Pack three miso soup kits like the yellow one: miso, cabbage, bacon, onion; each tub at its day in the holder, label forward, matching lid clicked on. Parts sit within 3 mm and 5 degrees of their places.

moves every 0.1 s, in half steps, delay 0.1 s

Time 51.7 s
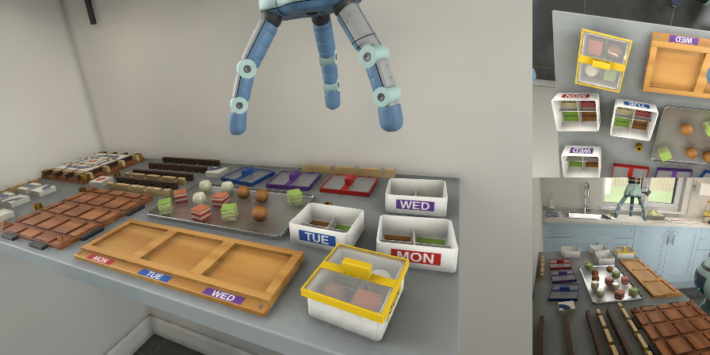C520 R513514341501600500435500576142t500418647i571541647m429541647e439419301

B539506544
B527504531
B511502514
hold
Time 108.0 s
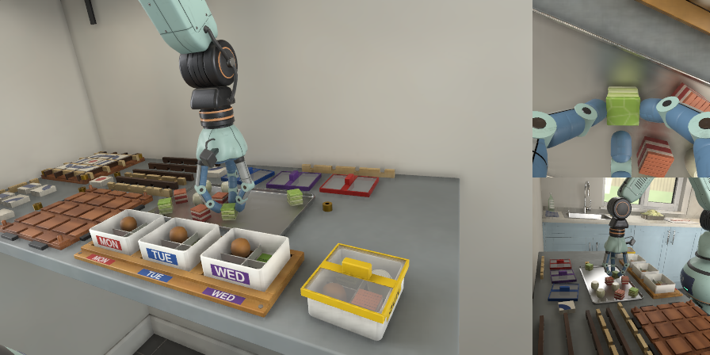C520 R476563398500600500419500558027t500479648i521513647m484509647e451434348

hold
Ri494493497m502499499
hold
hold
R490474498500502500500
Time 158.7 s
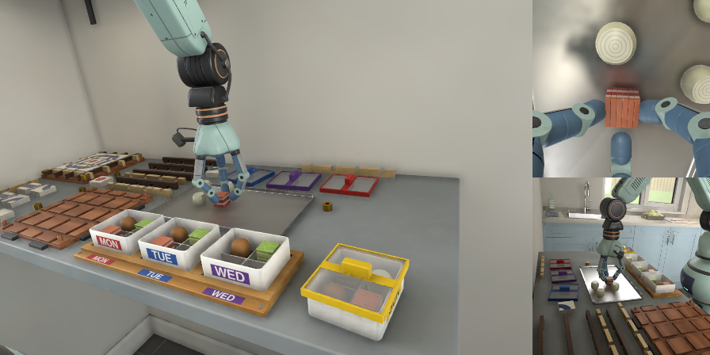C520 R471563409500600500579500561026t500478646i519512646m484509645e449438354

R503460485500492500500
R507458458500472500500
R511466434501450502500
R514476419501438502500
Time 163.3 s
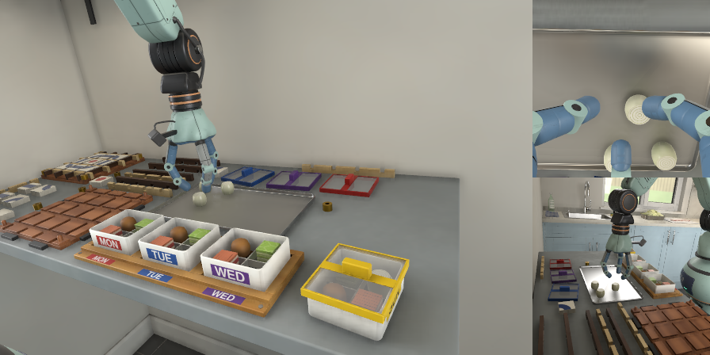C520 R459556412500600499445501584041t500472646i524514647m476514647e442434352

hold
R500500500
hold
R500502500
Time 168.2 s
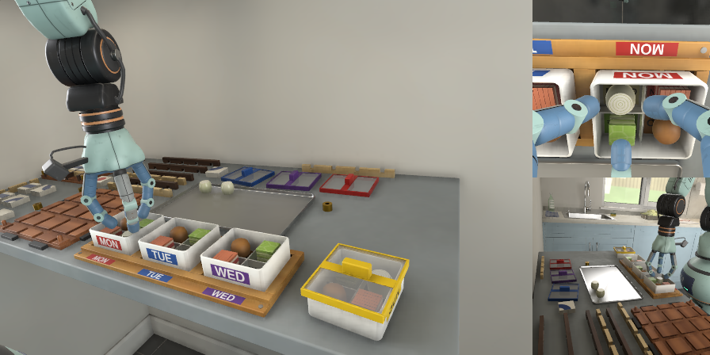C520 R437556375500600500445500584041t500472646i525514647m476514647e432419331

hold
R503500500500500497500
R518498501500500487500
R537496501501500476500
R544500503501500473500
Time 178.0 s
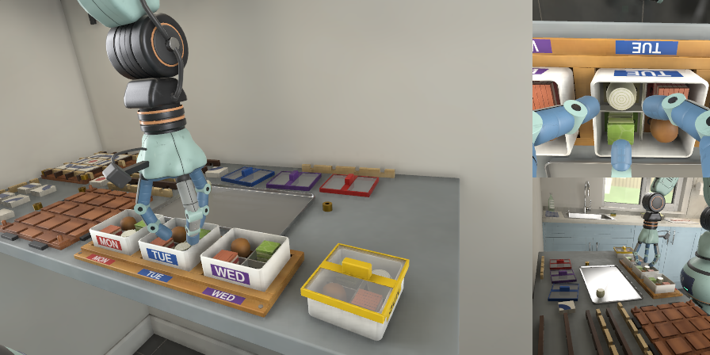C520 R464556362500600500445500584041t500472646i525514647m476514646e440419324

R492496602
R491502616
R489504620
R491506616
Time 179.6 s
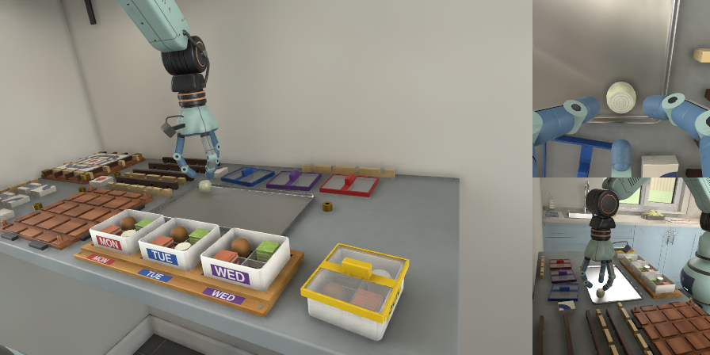C520 R457557434500600500445500584041t500472646i525514647m476514646e442446365

hold
R503512503
R504524505
R502526506
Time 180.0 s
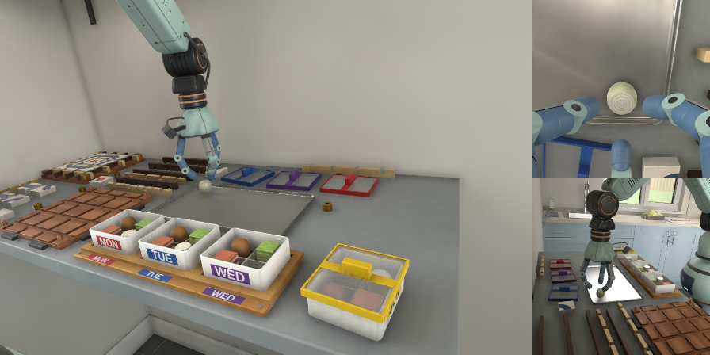C520 R457559435500600500445500584041t500472646i525514647m476514646e442446365

R500522503
R500512500
hold
hold
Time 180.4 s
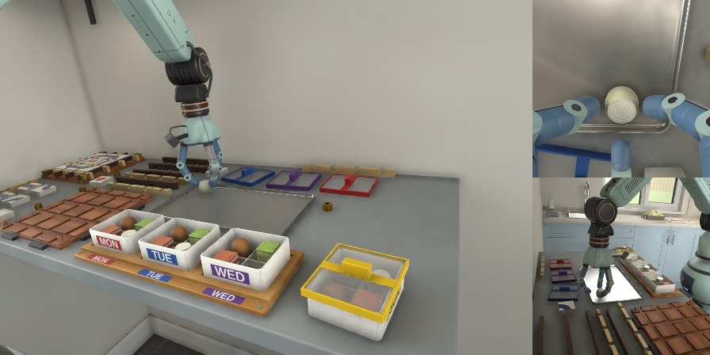C520 R458563435500600500445500584041t500472646i525514647m476514646e442449367

Rt500511500i489494500m510494500
hold
Rt500512500i489493499m511494500
Rt500501499i497498498m502499498
Rt500502498i496495496m502499498
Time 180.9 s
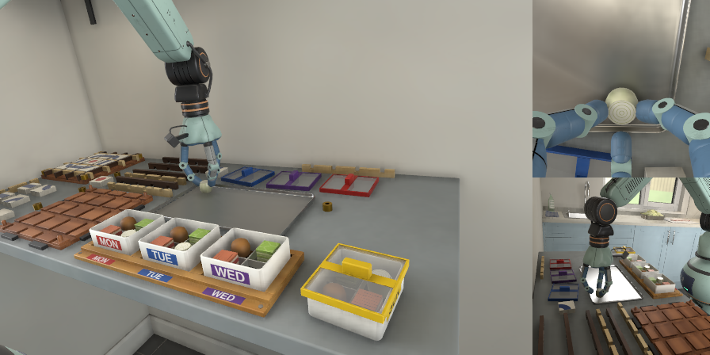C520 R458563435500600500445500584023t500480647i517512648m485509647e442449367

Rm500500498
Rt500508498i494493498m505497499
hold
hold
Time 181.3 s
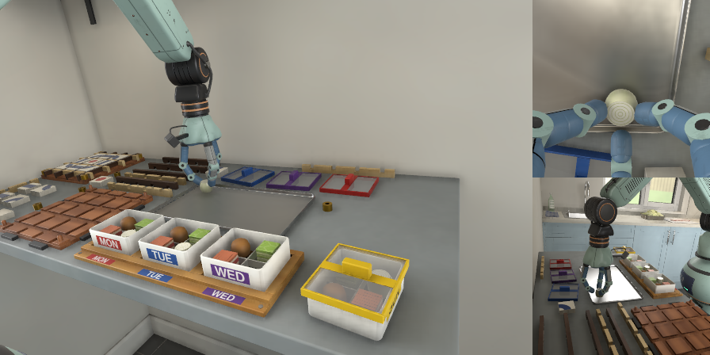C520 R458563435500600500445500584021t500479647i516511646m487508645e442449367

Rt500506498i494492497
hold
R502492496
R506472485
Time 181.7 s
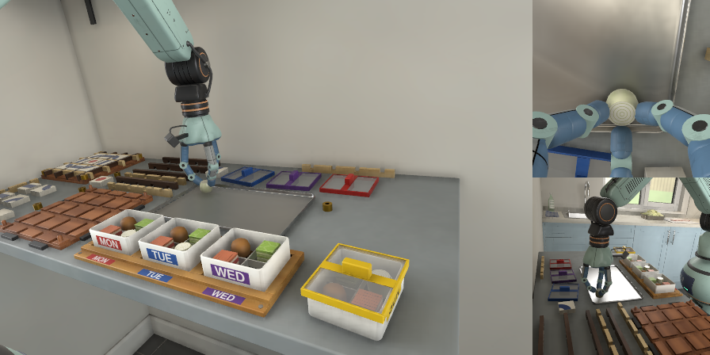C520 R458562435500600500445500584018t500481647i516512648m491506644e442449367

R516460459
R528464426
R537474403i495491497
R540484393
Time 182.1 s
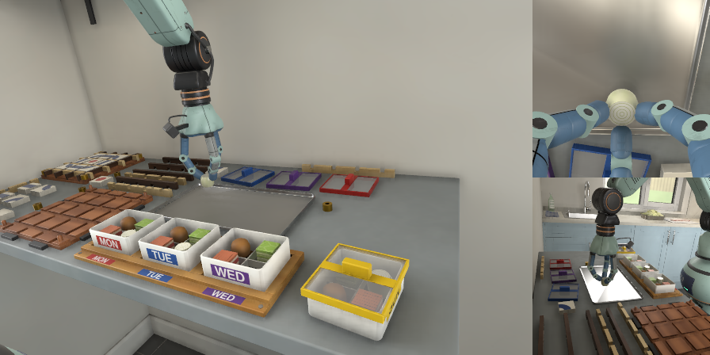C520 R462555424500600500445500584018t500481647i516512648m491506644e443441359

R540490388
R539492389
R540492391
R541492392
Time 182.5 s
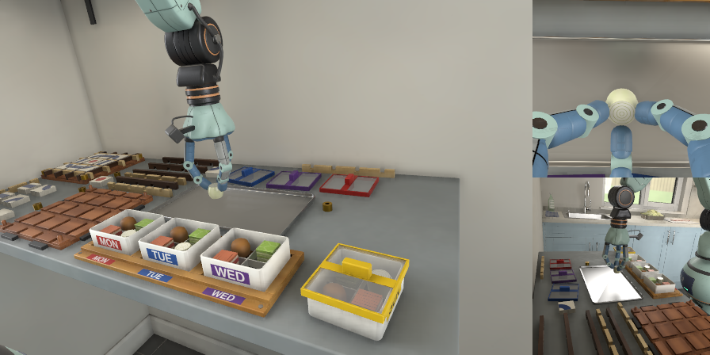C520 R471553399500600501445499584018t500480647i516511648m491505644e446430345

R541494392
R540494391
R540492391
R540492391
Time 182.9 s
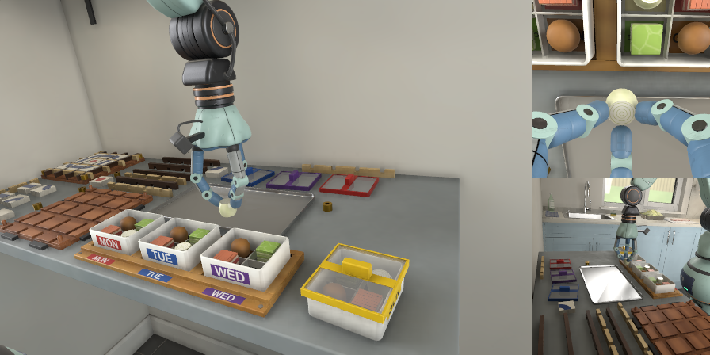C520 R480552375500600501445499584018t500480647i516511648m491505644e447424332

R540498393
R540504396500500500500
R534516411
R521526447
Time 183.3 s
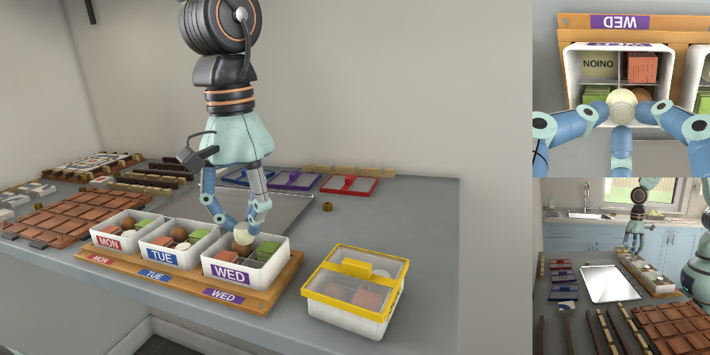C520 R489552352500600501445499584018t500480647i516511648m491505644e447420321

R511524476
R504514492
hold
hold
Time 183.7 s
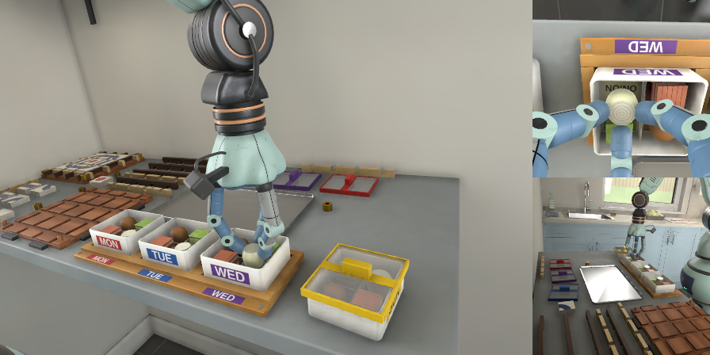C520 R491556347500600501445499584018t500480647i516511648m491505644e451421321

hold
hold
R500500500t500505498i496494498
Rt500502499i499498499
Rt500499500i501500500m499501500
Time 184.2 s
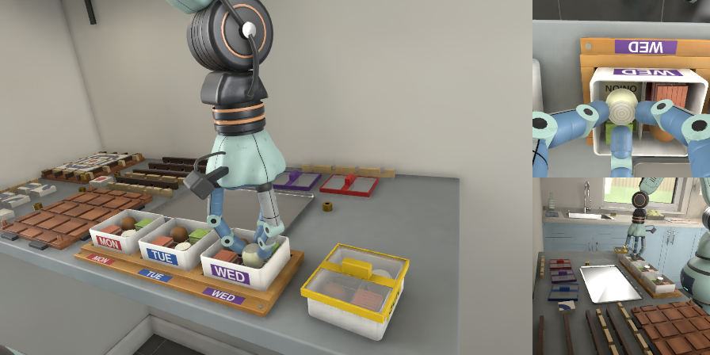C520 R491556347500600500445500584018t500480647i516512648m491505644e451421321

Rt500497500i503501500m497502500
Rt500495500i504502500m495503501
Rt500490499i509504498m488507501
Rt500493500i506502499m488507502
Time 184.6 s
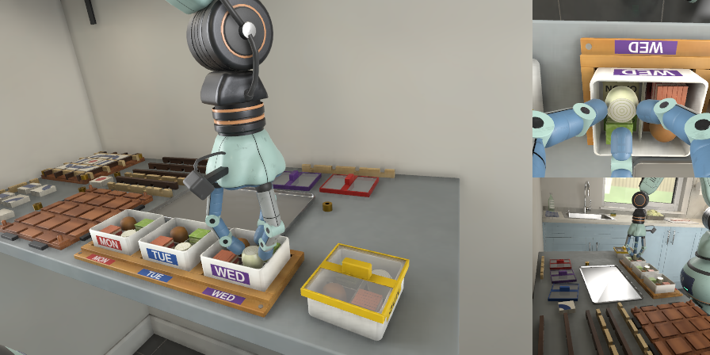C520 R491556347500600500445500584024t500477647i519513648m488507644e451421321

Rt500497499
Rm495503501
Rt500501500m497501501
hold
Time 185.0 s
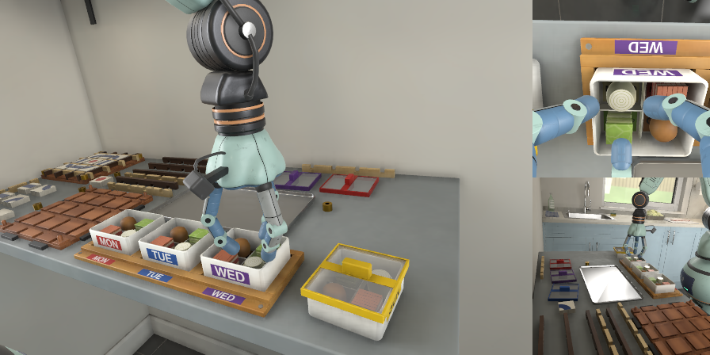C520 R491556347500600500445500584040t500471646i525515647m477513646e451421321

hold
R479496515501500502500i500499500
R454494532503500503500
R428494551505500503500
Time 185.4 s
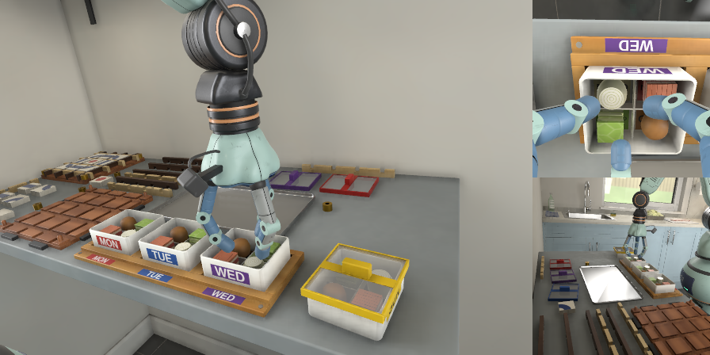C520 R488556349499600501445499584041t500472647i525514647m476514647e450421321

R408494564507500505500
R397494570507500505500
R397496570509500505500
R398496572511500507500
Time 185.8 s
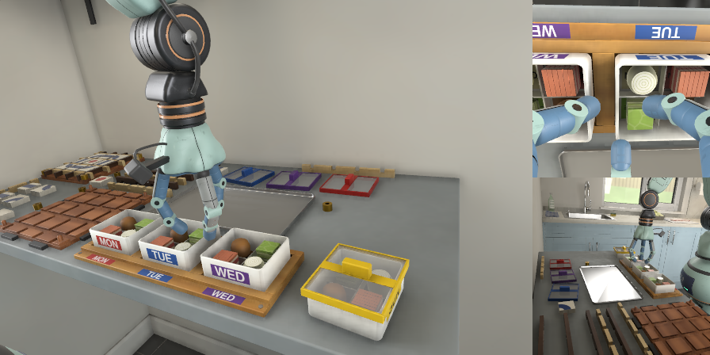C520 R468555363497600505445494584041t500472647i525514647m476514647e442419323

R395496574509500508500
R395496574508500507500
R395498574509500505500
R397498573511500507500
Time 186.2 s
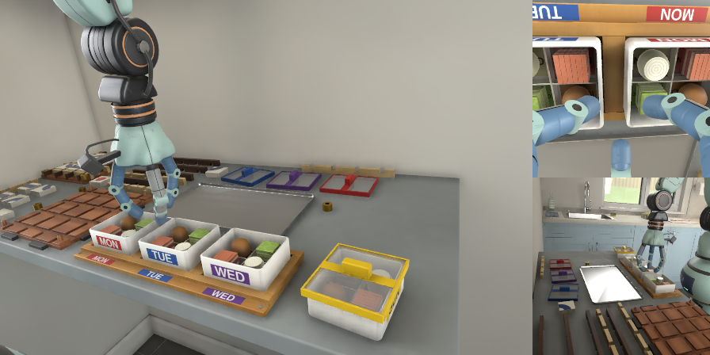C520 R445554379493599511446487583041t500472647i525514647m476514647e436418326

R400502570509500508500
R423510554508500507500
R449516536
R474512519
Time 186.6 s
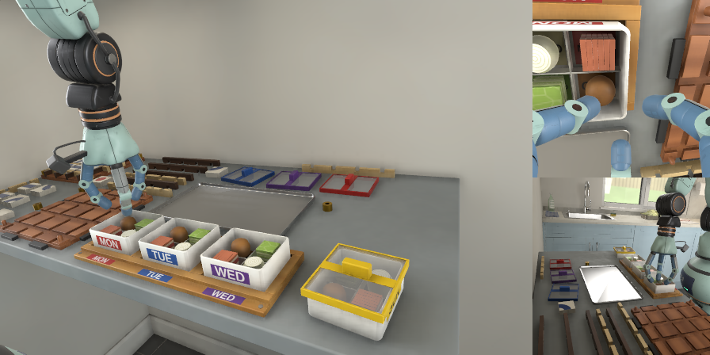C520 R426555392490598516446481582041t500472647i525514647m476514647e431420333

R492504506
hold
hold
R500504500
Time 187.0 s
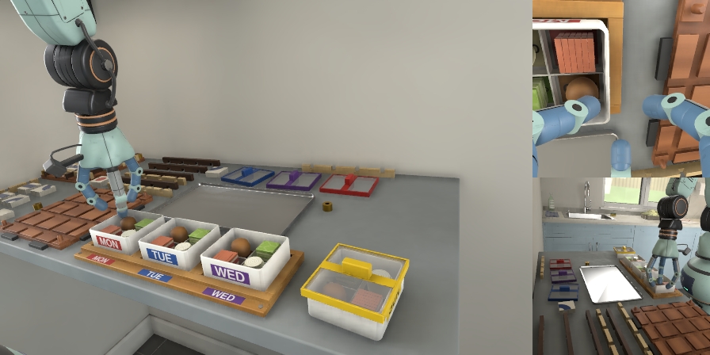C520 R424556393489598517447480582041t500472647i525514647m476514647e431422336

R501506502
R501504502
Rt500499500
hold
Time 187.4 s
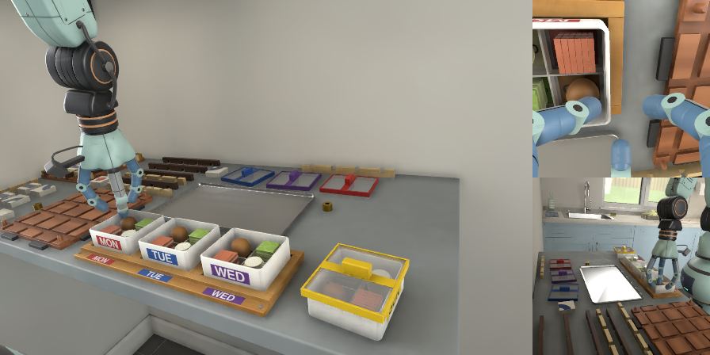C520 R424557393489598517447480582040t500473646i525514647m476514647e431422337

hold
R500504500t500498501
R502504499
R504504499t500497501
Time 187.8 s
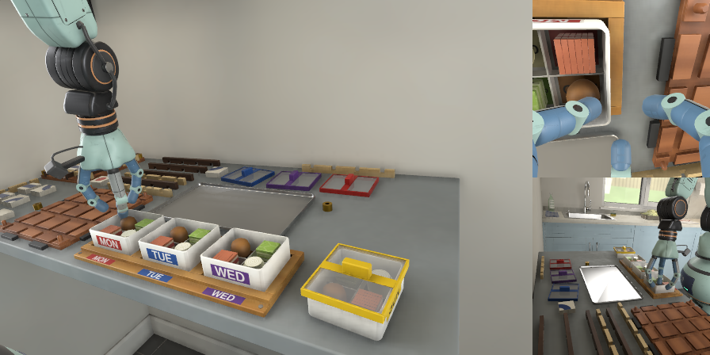C520 R424557393489598517447480582040t500473646i525514647m476514647e431422337

R504504499
hold
R502502499t500495502
R500496500
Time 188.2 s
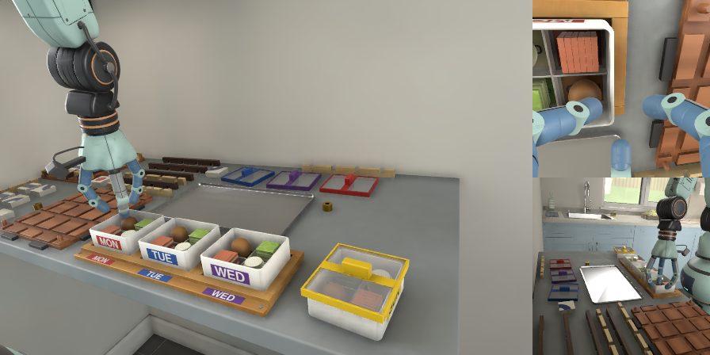C520 R425557393489598517447480582039t500474646i525514647m476514647e431422337

R503490497t500495502
R522484480491498495500t500496501
R544478459480498488500t500501500
R554478452477500485500t500502499
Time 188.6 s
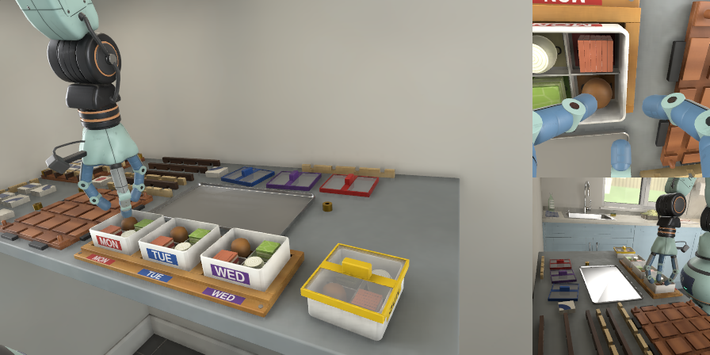C520 R428554390492599512445485582043t500468648i525514647m476514647e431421334

R552482456479502486500t500503499
R531490472487500490500
hold
R502500499
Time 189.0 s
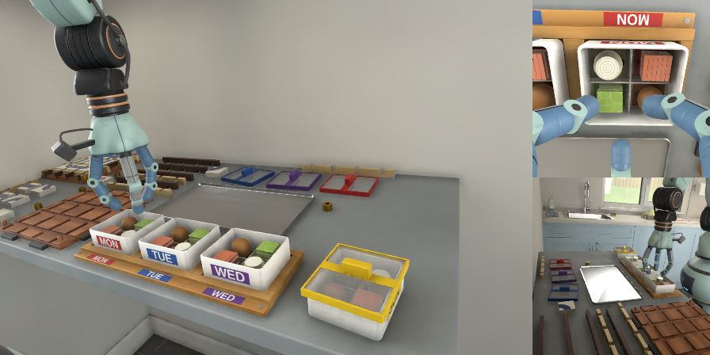C520 R437551382500600501445499583041t500471647i525514647m476514647e432419330

hold
R503500503t500505500i495497500m505497500
R512492518500502500500
R525486541t500505500i495497500m505497500
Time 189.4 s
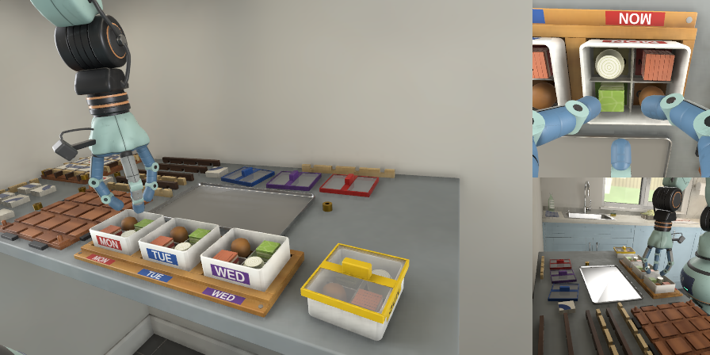C520 R437551383500600500445500584036t500474647i523513647m477513647e432419330

R543494573502506499500t500502499i497499499m503499499
R559504599502508499500t500505498i493497497m506497497
R565512607502510499500t500502499i497498499m503498499
R567516608503510497500t500504499i495497498m505497498
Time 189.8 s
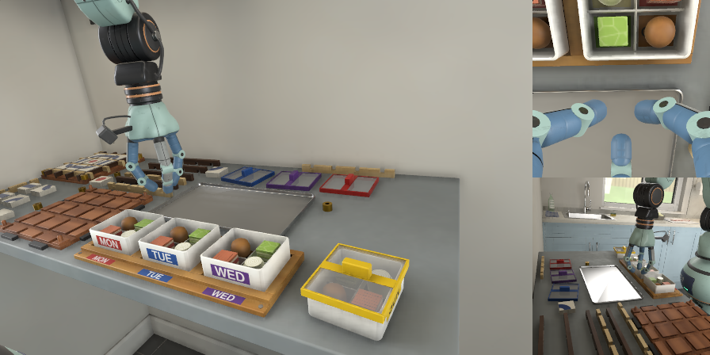C520 R448550400500600501449499586024t500479645i517510645m483510645e435424339

R567516608505510496500
R567516608505508496500
R568516610505508496500t500498501i504502502m496502502
R568516610506510498500
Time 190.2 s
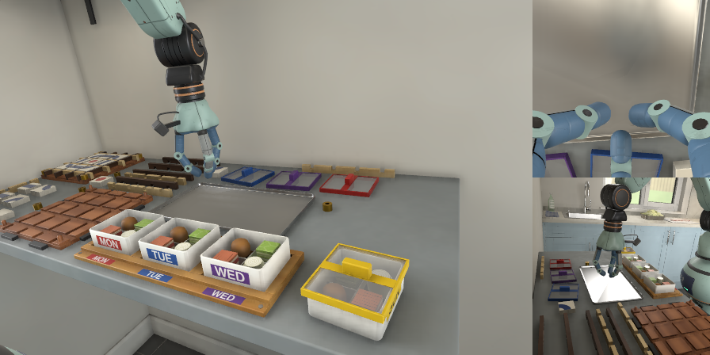C520 R462553423502600502455499589018t500481645i514508644m486508644e442436354

R568516610506510498500
R565518607503510497500t500499501
R551518585503508497500
R535518559
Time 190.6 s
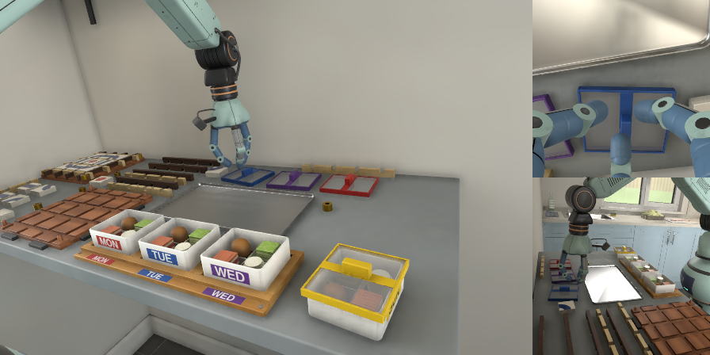C520 R477557446503600504462498592026t500479646i518510646m482510646e449454368

R517510527503502497500
hold
hold
hold
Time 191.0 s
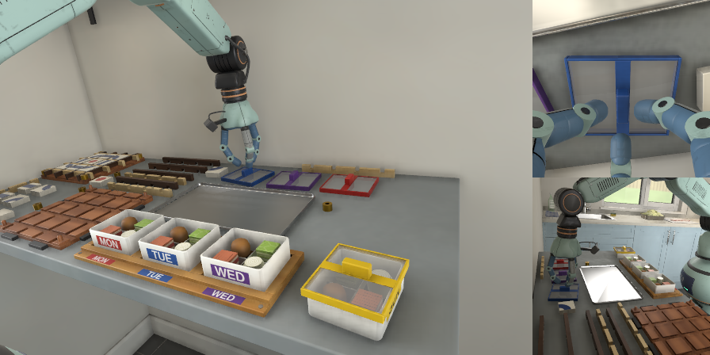C520 R480558452504600505463497593026t500479647i518510646m482510646e451463373

R503512507
R508524514
R507528512
R504522505
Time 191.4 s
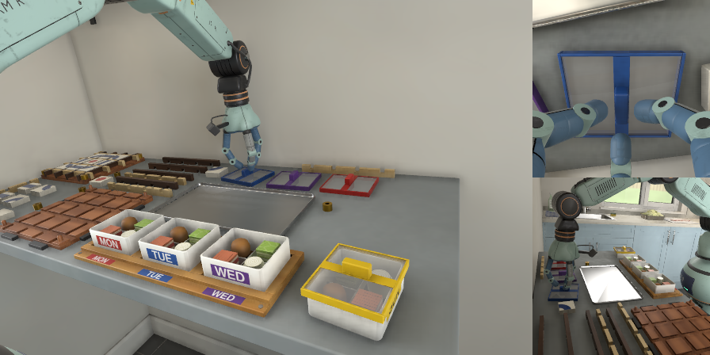C520 R481562453504600505463497593026t500479647i518510646m482510646e451465374

R500512500
hold
hold
Rt500505500i496498500m504498500
hold
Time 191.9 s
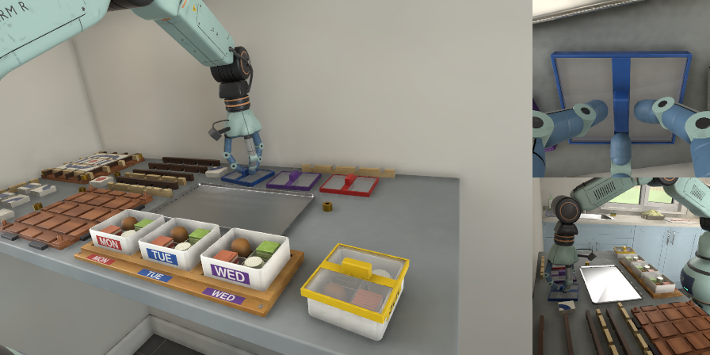C520 R481564454504600505463497593026t500479647i518510646m482510646e452467375

Rt500505500i496498500m504498500
Rt500501499i499499499m501499499
Rt500505498i495497497m505497497
Rt500502500i498499500m502499500
Rt500503499i496498499m504498499
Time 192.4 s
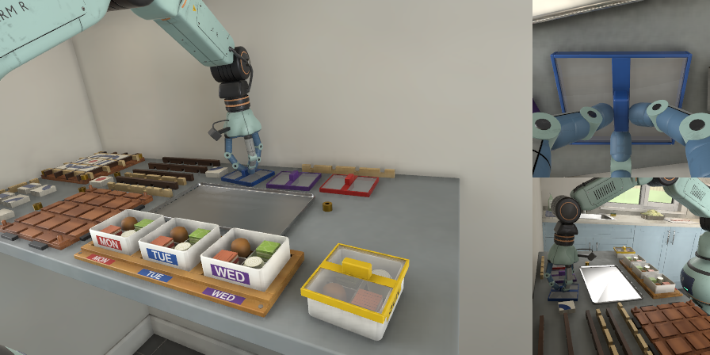C520 R481564454504600505463497593014t500485646i513507645m487507645e452467375

Rt500506497i492495496m508496496
Rt500510495i488493493m512493493
hold
hold
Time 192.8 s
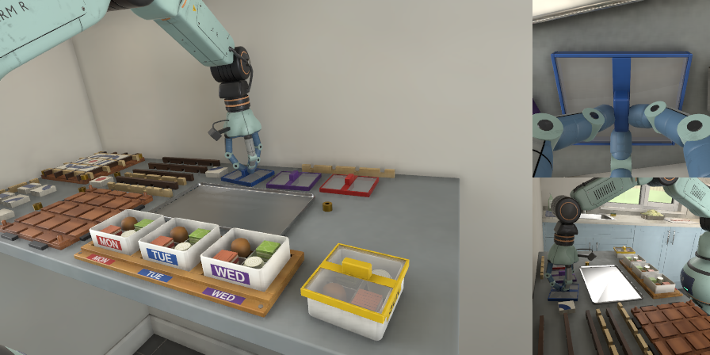C520 R481564454504600505463497593010t500487645i512507645m489506645e452467375

R498478491t500508496i489493494m510495495
R494458474
R487452439500496500500
R477460405500494500500
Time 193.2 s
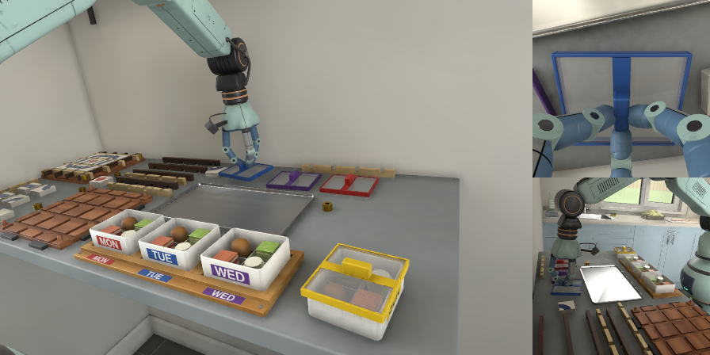C520 R480558450504600506463496593010t500487645i512507645m489506645e451462373

R472472386500492500500
R470486380498492501500
R472490379498492501500
R472490379498492501500
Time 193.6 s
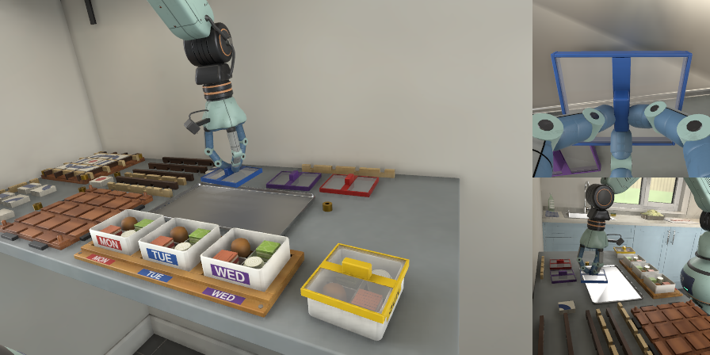C520 R474554425504600507458496590010t500487645i512507645m489506645e448441358

R472490379498492501500
R472490376497492500500
R470490377497494500500
R470492380498494501500
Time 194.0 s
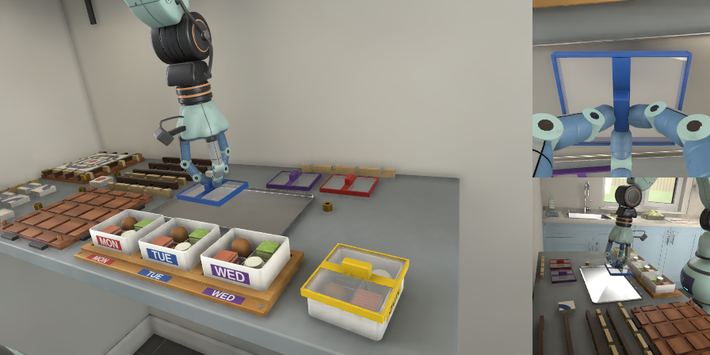C520 R468552398504600507452496588010t500487645i512507645m489506645e444427341

R472492379498492501500
R472494386498492501500
R480502411498494501500
R486508442
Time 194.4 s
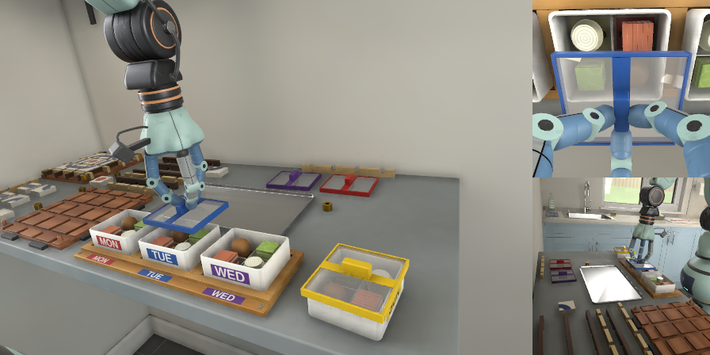C520 R462550373504600507448495585010t500487645i512507645m489506645e438418325

R493506472497498500500
R498502491
hold
R500500500i490492493m509494494
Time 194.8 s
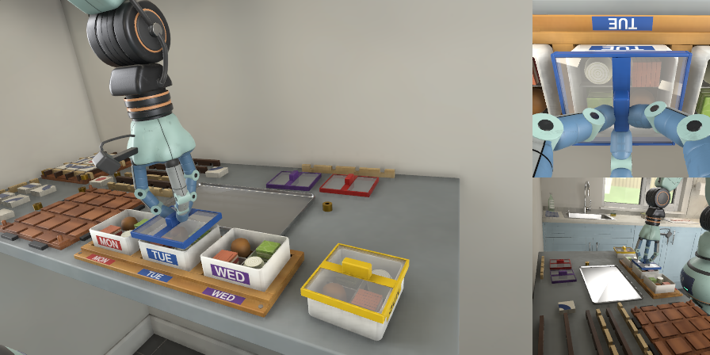C520 R461551367504600507446496584010t500487645i512507645m489506645e436417321

R500500500498500501500
R501504502494502502500
R501510504493502503500
R501510504
